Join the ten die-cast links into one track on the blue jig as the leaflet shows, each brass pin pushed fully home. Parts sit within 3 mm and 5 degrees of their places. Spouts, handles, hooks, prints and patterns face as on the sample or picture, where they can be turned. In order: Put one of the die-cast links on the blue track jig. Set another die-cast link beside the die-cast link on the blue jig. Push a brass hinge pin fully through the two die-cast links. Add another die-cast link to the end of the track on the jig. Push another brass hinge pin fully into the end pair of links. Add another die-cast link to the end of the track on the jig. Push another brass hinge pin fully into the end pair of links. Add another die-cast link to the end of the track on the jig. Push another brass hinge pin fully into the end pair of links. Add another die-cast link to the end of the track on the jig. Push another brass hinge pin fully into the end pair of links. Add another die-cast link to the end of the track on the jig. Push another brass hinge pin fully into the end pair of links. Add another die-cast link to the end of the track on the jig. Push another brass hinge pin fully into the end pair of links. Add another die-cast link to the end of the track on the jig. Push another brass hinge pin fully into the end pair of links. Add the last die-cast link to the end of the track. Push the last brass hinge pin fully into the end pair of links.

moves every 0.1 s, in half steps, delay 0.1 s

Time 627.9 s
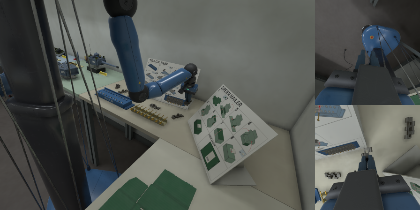C530 R560617474517594530587500451007e484583417 L360621440500600500600500493017e358568360

hold
hold
hold
hold
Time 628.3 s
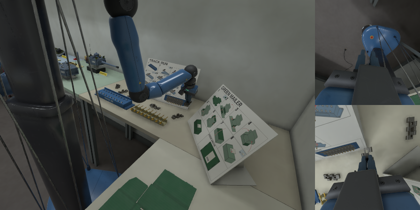C530 R560618475517594530587500451007e484583417 L361621440500600500600500493017e358568360

B499498500
B495491500
B490484500
B489482500
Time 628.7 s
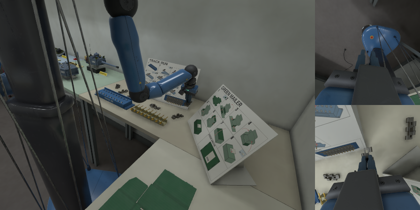C530 R561618474517594529587499451007e486583416 L361621439500600500600500493017e360568359

B493488500
hold
hold
hold
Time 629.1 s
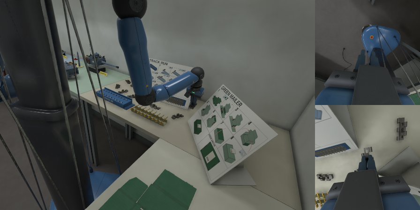C530 R568619469516594530587501451007e491583412 L368620434499600500600501493017e365568356

hold
hold
hold
hold
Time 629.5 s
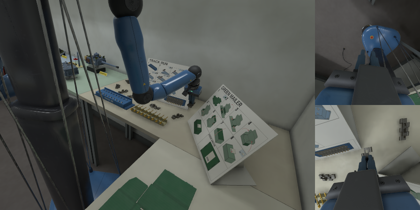C530 R566618471518594529587499451007e490583413 L366621436500600500600500493017e364568356

hold
hold
hold
R486494502
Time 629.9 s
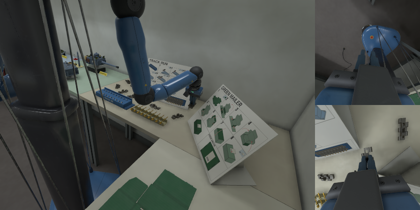C530 R567618470517594530587500451007e491583412 L367621435500600500600500493017e365568356

R475492507
R450494513
R425496522
R409498526
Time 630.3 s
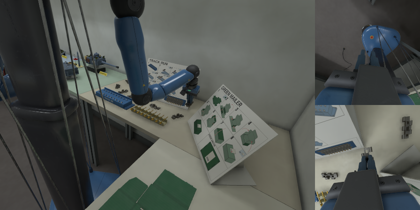C530 R560617472517594530587500451007e487584411 L367621435500600500600500493017e364568356

R405498527
R405500527
R407500527
R409500524
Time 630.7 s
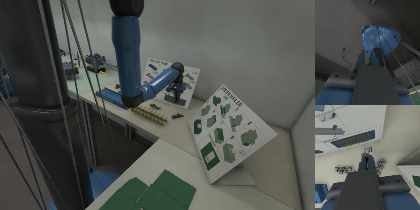C530 R540617478518594529587499450007e477585405 L367621436500600500600500493017e364568356

R407500525
R407500527
R407500527
R405500527
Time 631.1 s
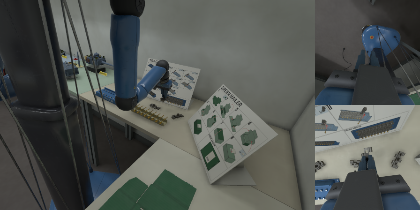C530 R519617484518594529587499450007e472585399 L367621436500600500600500493017e364568356

R405500527498494500500
R407500527491478497500
R407500525485458495500
R405500525479434494500
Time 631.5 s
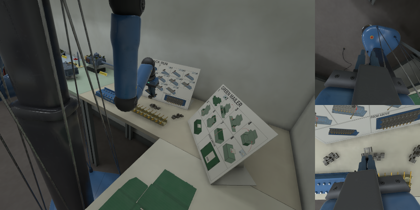C530 R498617490517595528590497457007e473585398 L367621436500600500600500493017e364568356

R403500523472418493500
R403500523472410493500
R405500523473408497500
R405500523476406500500
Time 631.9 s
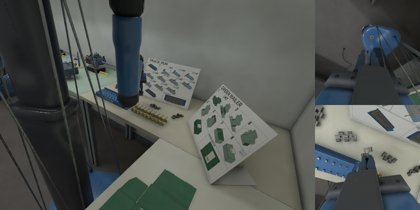C530 R477618495510598517598488514007e473585409 L367621436500600500600500493017e364568356

R403500523478406504500
R405500523479408506500
R405498523481406509500
R405498523484406513500
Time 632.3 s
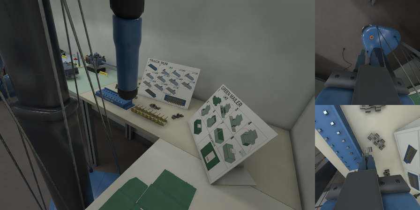C530 R455618500501600503564497577007e469583423 L367621436500600500600500493017e364568356

R403498523486408515500
R405498523489410518500
R404496521490408522500
R405496523492408526500
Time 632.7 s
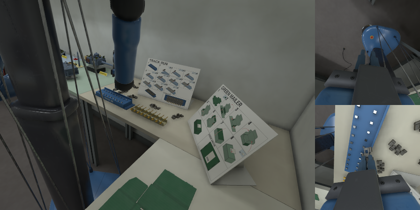C530 R434618505493599489497511599007e462577437 L367621436500600500600500493017e364568356

R407498523495412529500
R412508522497418529500
R422516518499428529500
R448520513500452520500
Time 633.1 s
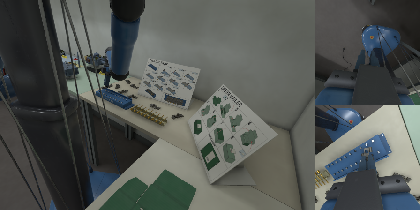C530 R413619509485596476433508574007e453568450 L367621436500600500600500493017e364568356

R473520509500476512500
R491514504501492506500
hold
hold
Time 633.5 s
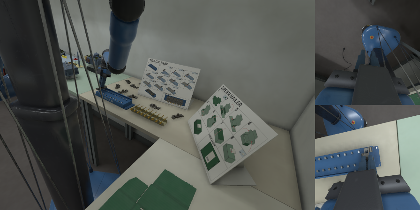C530 R405623511481594471417500556007e449563456 L367621436500600500600500493017e364568356

R502498500
hold
R501500496502498500500
R503504493
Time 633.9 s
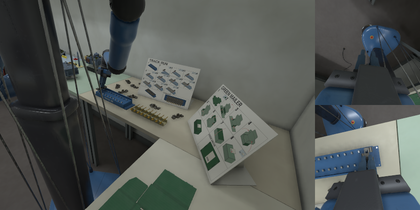C530 R405623511481594471417500556007e449564455 L367621436500600500600500493017e364568356

R503508493
R502508498
R500510500
R500510500
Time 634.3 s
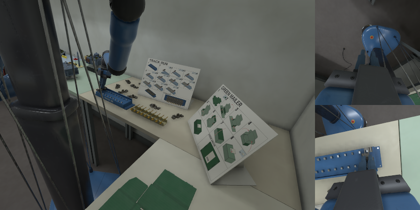C530 R405624510481594472417500555007e450565454 L367621436500600500600500493017e364568356

R500510500
R500514500
hold
hold
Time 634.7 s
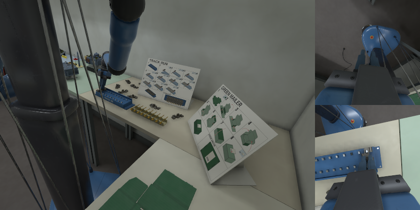C530 R405626510481594472417499555007e450565454 L367621435500600500600500493017e364568356

hold
hold
R502502500500500500511
hold
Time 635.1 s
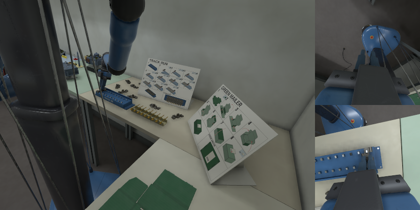C530 R405627510481594472417499555007e450565454 L367621436500600500600500493017e364568356

hold
hold
hold
R500498500
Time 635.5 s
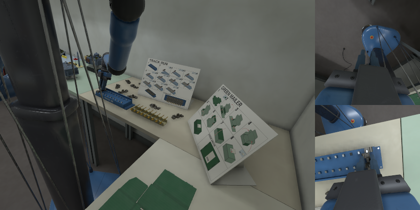C530 R405627510481594472417500555018e450565454 L367621436500600500600500493017e364568356

hold
hold
hold
R500484500
R502470500500500498500
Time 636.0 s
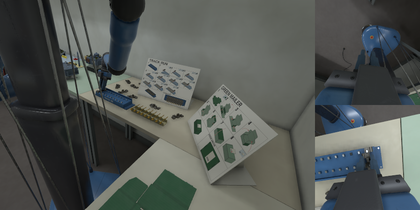C530 R405627510481594472417500555018e450565454 L367621436500600500600500493017e364568356

R506470499499504496500
R515476495499512494500
R543488488500534488500
R570498481500558480510
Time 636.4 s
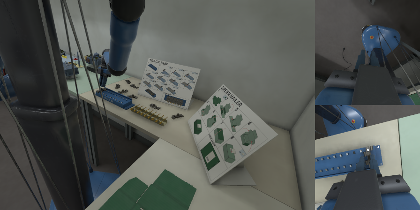C530 R407621510482595473419502559018e450566453 L367621436500600500600500493017e364568356

R591502476501574473500
R601500472503582471500
R603500472506586475500
R603502472506588477500
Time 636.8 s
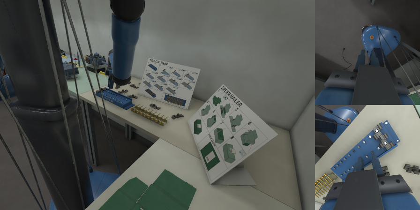C530 R426621505488598482461512591028e459575441 L367621436500600500600500493017e365568356

R603502472506588479500
R603500474509588480500
R605500473509580484500
R605502471510564490500
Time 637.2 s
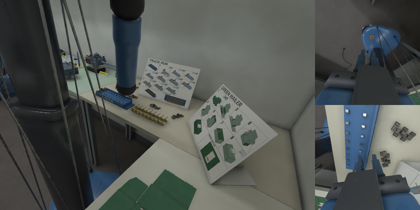C530 R448621499496600494530507595028e468581427 L367621436500600500600500493017e365568356

R602502470507540493500
R602500470501518496500
R600500470500506498500
R600500470
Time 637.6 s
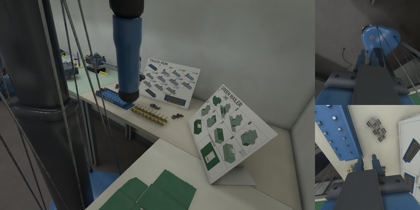C530 R471621492500600500560500580028e473584416 L367621435500600500600500493017e365568356

R600502470
R600506470
R592522471
R579534476
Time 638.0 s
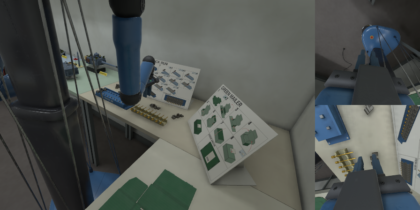C530 R494621485500600500561500580028e476585411 L367621436500600500600500493017e365568356

R552534485
R525526493
R508514501
hold
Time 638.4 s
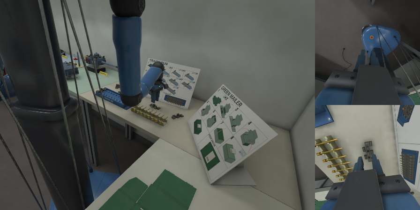C530 R506628481500600500560500580028e476585409 L367621436500600500600500493017e365568356

hold
R500500500
hold
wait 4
R500510500
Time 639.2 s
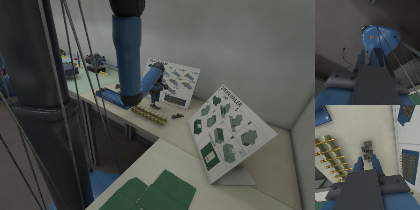C530 R506629482501600500560500580028e476585409 L367621436500600500600500493017e364568356

R500522502
R500528502
R498528502500500502500
R498522500
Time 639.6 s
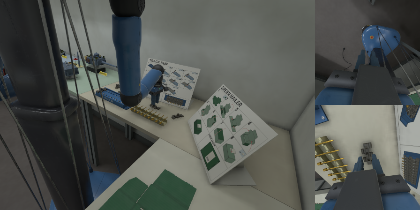C530 R506633482500600500560500580028e476585409 L367621436500600500600500493017e364568356

R500514500
hold
R500502500
R500500500500502500472
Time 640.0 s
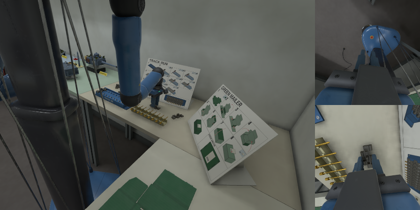C530 R506636482500600500560500580028e476585408 L367621436500600500600500493017e364568356

hold
hold
hold
hold
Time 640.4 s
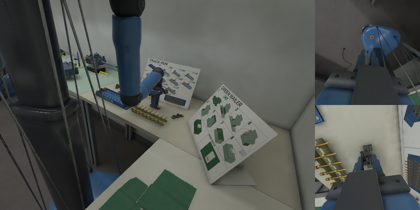C530 R506636482500600500561500579022e476585408 L367621436500600500600500493017e364568356

hold
hold
hold
R498484500500498500500
R494466501500496500500
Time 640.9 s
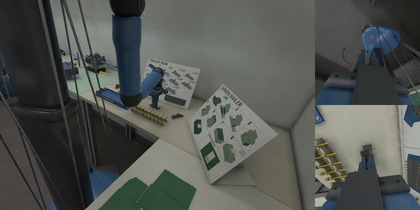C530 R506636482500600500561500579007e476585408 L367621436500600500600500493017e364568356

R475448507502488500500
R451434513500476500500
R426436519500464500500
R409450526500454500500
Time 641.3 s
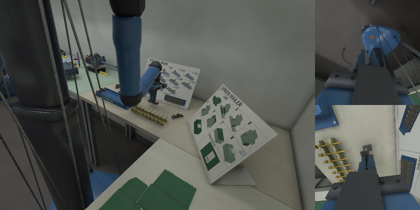C530 R500626483500600500552500585007e476585409 L367621436500600500600500493017e364568356

R403472527500450500500
R401490526498450502500
R401500526498450502500
R401500528500450500500
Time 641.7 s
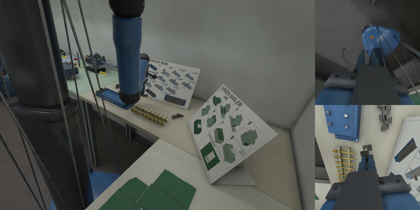C530 R479619489500600500518500598007e474584413 L367621436500600500600500493017e364568356

R401500528500450500500
R401500526500452502500
R399500526500452502500
R399500528500450502500
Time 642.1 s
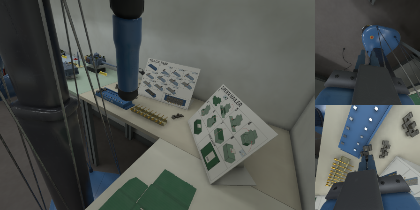C530 R458619495501600500481500598007e470583420 L367621436500600500600500493017e364568356

R401500528500450502500
R401500528500450502500
R401500528500450502500
R403500527500452500500
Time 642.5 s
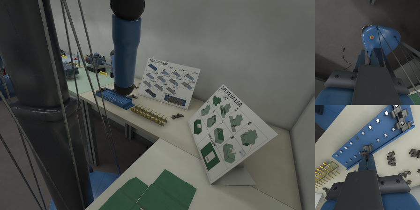C530 R435619501500600500445501584007e463580429 L367621436500600500600500493017e364568356

R409506524500454500500
R420512520500460502500
R448518513500474502500
R473518507500486502500
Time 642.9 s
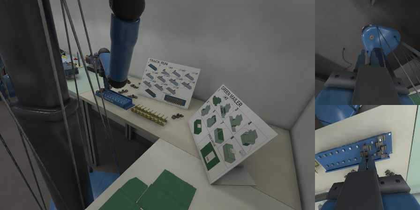C530 R415621506501600499420501560007e453575438 L367621436500600500600500493017e364568356

R491512504
hold
R502498500
hold
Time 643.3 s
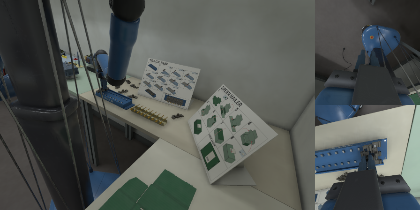C530 R412623507500600499416500555007e452574439 L367621436500600500600500493017e364568356

R500500500
R498502502502500498500
R498504502
R498506502
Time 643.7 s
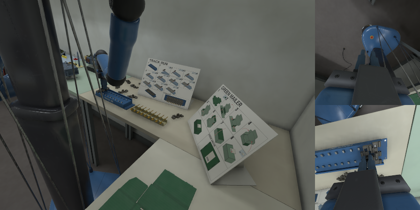C530 R412624508500600500416500555007e452574439 L367621436500600500600500493017e364568356

R500510500
R500510500
R500510500
R500510500
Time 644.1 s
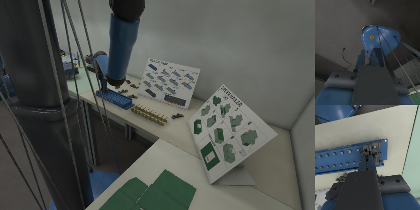C530 R411626508501600500416501555007e452574439 L367621436500600500600500493017e364568356

R502512500
hold
hold
R502502500500500500511
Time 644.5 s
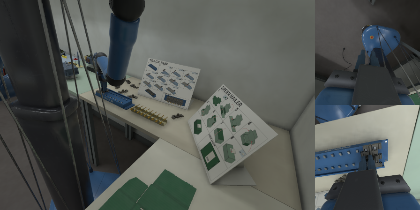C530 R411628508500600500416500555007e452574439 L367621436500600500600500493017e364568356

hold
hold
R500500500
hold
hold
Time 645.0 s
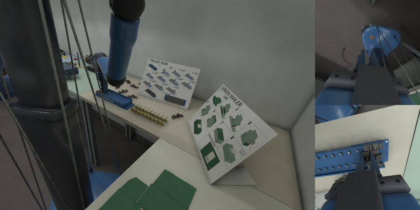C530 R412628508500600500416500555018e452574439 L367621436500600500600500493017e364568356

hold
hold
hold
R500498500
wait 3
R500486500
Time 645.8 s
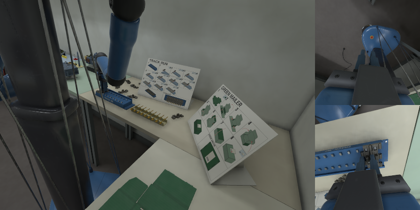C530 R411628508500600500416500555018e452574439 L367621436500600500600500493017e364568356

R500470500
R505460495502500500500
R514458487504500497500
R533472470509500494500
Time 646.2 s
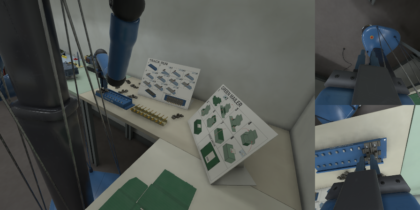C530 R412621507501600501416500555018e452574439 L367621436500600500600500493017e364568356

R554490452513500492500
R568500439514500489500
R574500434516500487500
R576500434518500487500
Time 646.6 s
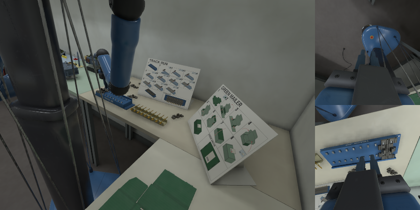C530 R424619496507599512416500555018e459581426 L367621436500600500600500493017e364568356

R574500434518500489500
R574500434516500489500
R574498434516500487500
R576498434516500487500
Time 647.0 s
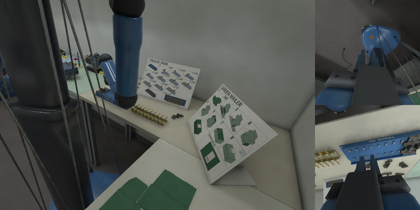C530 R441618481516596525416499555018e472585405 L367621436500600500600500493017e365568356

R576500434516500487500
R574508434518500487500
R572518436518500489500
R565534444515500491500
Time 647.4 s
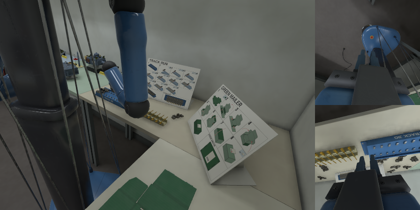C530 R458619467525589538416500555018e487582383 L367621436500600500600500493017e365568356

R553544454513500492500
R533538470
R514526487504500497500
R504514497
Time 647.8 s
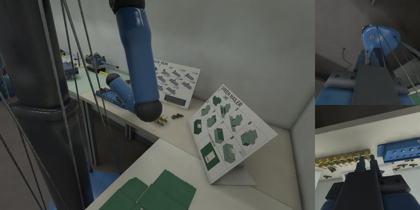C530 R468627458529585544416500555018e499575369 L367621435500600500600500493017e365568356

hold
hold
hold
R500508500
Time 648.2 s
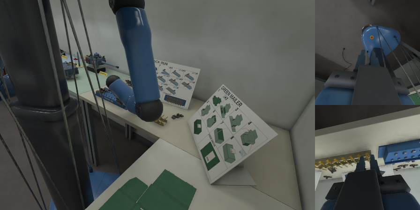C530 R468628458529585545416500555018e500575368 L367621436500600500600500493017e364568356

R500518500498502500500
R500524500
R500526500
R500522500
